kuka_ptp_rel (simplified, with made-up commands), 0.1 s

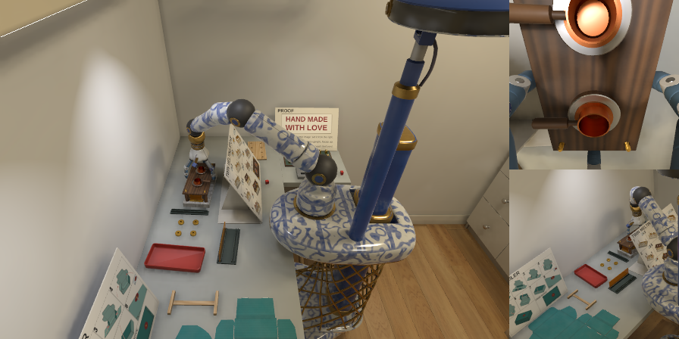R joints 17 55 -23 77 21 51 -10, 540 -305 84, -1 -6 -100, 83 -56 3, 128, tips 0 -73 147, 62 36 146, -63 36 146. Torso joints 578. Base. Camera 308 827 993, -1 -78 -62, -100 1 1

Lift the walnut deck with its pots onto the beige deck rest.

GRIP(109.6)
SET_thumb({thumb_x 0.0, thumb_y 5.6, thumb_z 0.7})
SET_index({index_x -5.8, index_y -3.9, index_z -0.7})
SET_middle({middle_x 5.9, middle_y -3.0, middle_z -0.7})
